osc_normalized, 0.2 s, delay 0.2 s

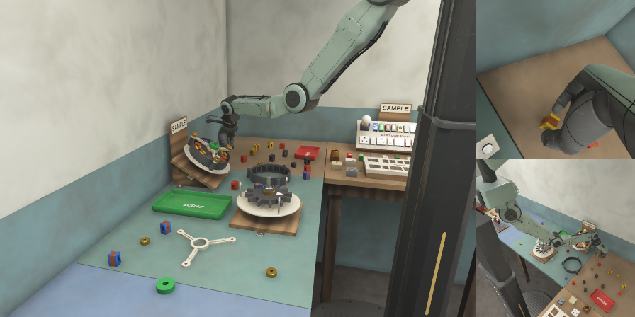R 653 -345 38, -6 15 -99, 41 -90 -16, 19, tips 19 30 149, 20 83 150, 8 52 90, -13 48 79. Base. Camera 204 1029 512, 26 -91 -32, -96 -27 0

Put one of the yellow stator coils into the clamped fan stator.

[0.000, 0.000, 0.000, 0.000, 0.000, 0.000, 0.82, 0.000, 0.012, 0.000, 0.000, -0.012, 0.000, 0.000, 0.000, 0.000, 0.000, 0.000, 0.000, 0.000, 0.000, 0.000]
